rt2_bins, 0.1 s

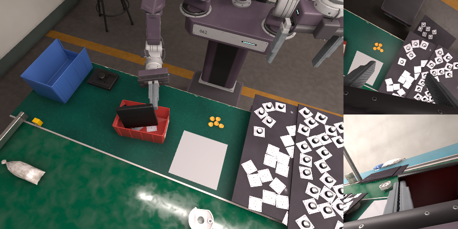R 603 -164 145, 92 39 -7, 38 -91 -14, 2. L 456 190 362, 0 0 -100, -26 97 0, 110. Camera 951 32 766, -47 -17 -87, -36 93 1

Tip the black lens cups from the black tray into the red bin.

0 128 128 128 128 128 128 255 128 128 128 128 128 128 0
